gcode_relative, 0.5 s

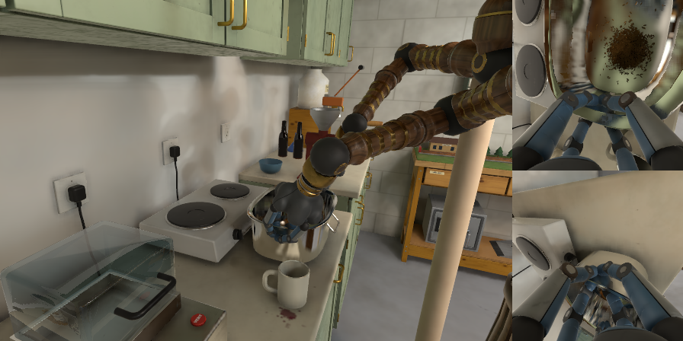R 563 -258 108, 45 26 -85, -66 75 -12, 4, tips 0 -12 178, 12 -2 178, -1 12 178, -12 2 178. L 563 61 107, 45 -25 -86, -66 -74 -13, 5, tips 0 13 178, 12 3 177, 0 -11 178, -12 -2 178. Camera 329 789 516, 36 -88 -30, -92 -39 2

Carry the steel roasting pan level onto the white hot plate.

T1 G91 G1 X-0.5 Y-0.4 Z20.5 A0.0 B0.0 C0.0 S0.0
T1 M100 (thumb) 0.0 2.1 -1.9
T1 M100 (index) -2.9 1.1 -3.9
T1 M100 (middle) 1.1 -3.9 -3.0
T1 M100 (ring) 3.1 -2.0 -2.9
T2 G91 G1 X0.5 Y-0.3 Z21.2 A0.0 B0.0 C0.0 S0.0
T2 M100 (thumb) 0.0 -7.1 -6.1
T2 M100 (index) -9.0 -1.1 -7.0
T2 M100 (middle) 1.7 8.1 -7.2
T2 M100 (ring) 9.0 1.1 -8.9
